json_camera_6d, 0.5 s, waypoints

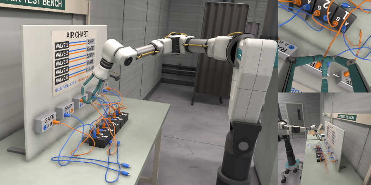R -251 44 1288, -47 82 34, -26 24 -94, 2, tips 0 -11 199, 1 2 199, -8 5 199. Base. Camera 607, 7 -96 -26
{"arm": {"position": [-0.251, 0.044, 1.288], "rotation": [0.844, 0.526, -0.105, -0.264, 0.236, -0.935], "gripper": 0.002, "thumb": [0.000, -0.011, 0.199], "index": [0.001, 0.002, 0.199], "middle": [-0.008, 0.005, 0.199]}, "base": [0.000, 0.000, 0.000]}

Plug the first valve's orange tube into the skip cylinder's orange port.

{"arm": {"position": [-0.267, 0.099, 1.333], "rotation": [0.852, 0.520, -0.057, -0.215, 0.248, -0.945], "gripper": 0.000, "thumb": [0.000, -0.004, 0.197], "index": [-0.008, -0.004, 0.195], "middle": [-0.001, 0.001, 0.196]}, "base": [0.000, 0.000, 0.000]}
